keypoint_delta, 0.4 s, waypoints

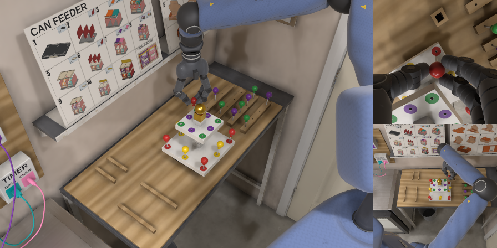R 30 897 1018, 4 100 -3, 96 -3 29, 13, tips 0 -18 176, 15 18 178, -15 16 177. Base. Camera 1091, 1 71 70, 100 -1 0

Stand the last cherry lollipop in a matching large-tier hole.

R501507500512500504487501497t500508497i500492497m500496499 B500500500
